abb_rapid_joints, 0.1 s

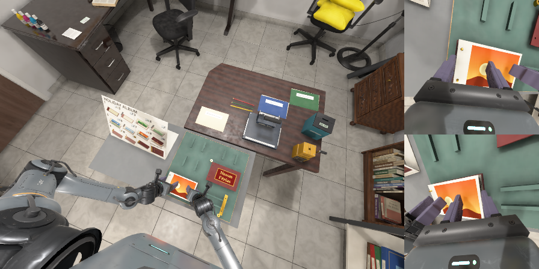R joints -19 6 -47 87 3 -42 -135, 212 81 50, 25 41 -88, -1 -90 -43, 44. L joints 11 53 -97 102 25 -37 -101, 210 215 51, 42 -17 -89, -2 -98 18, 71. Torso joints 631. Base. Camera 212 20 979, 34 13 -93, 35 -94 0
T_ROB_R: MoveAbsJ [-18.8,6.0,-47.2,87.0,3.5,-41.6,-134.7], vmax, fine, tool0;
T_ROB_R: g_MoveTo 44.4;
T_ROB_L: MoveAbsJ [11.2,53.1,-96.8,102.2,25.4,-36.8,-101.5], vmax, fine, tool0;
T_ROB_L: g_MoveTo 70.7;
Set_torso [631.5];
Set_base [0.0,0.0,0.0];

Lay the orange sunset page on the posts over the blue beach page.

T_ROB_R: MoveAbsJ [-18.7,5.9,-47.1,86.6,3.1,-41.1,-134.5], vmax, fine, tool0;
T_ROB_R: g_MoveTo 43.8;
T_ROB_L: MoveAbsJ [11.3,53.1,-96.8,102.2,25.3,-36.5,-101.3], vmax, fine, tool0;
T_ROB_L: g_MoveTo 69.9;
Set_base [0.0,0.1,0.0];
